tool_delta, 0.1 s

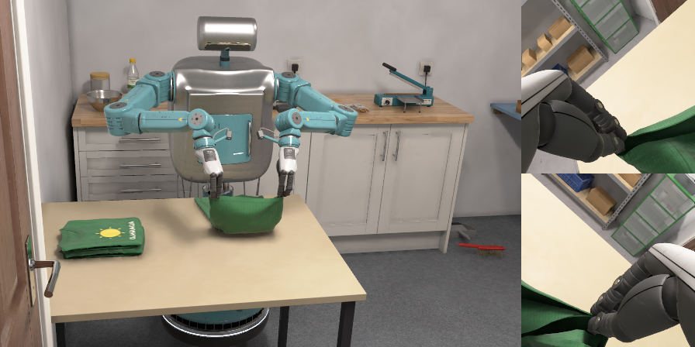R -100 689 1650, 7 100 4, 26 2 -97, 0, tips 14 35 126, 21 49 125, 4 48 126. L 98 689 1691, -8 100 1, -16 -2 99, 0, tips 14 -43 124, 22 -49 125, 4 -47 125. Base. Camera 856, 2 35 94, 100 -5 0

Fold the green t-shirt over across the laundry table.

R498520511501500500500t502518494i499491497m500495498 L498480511499500501500t502487495i498508496m501505497 B500500500
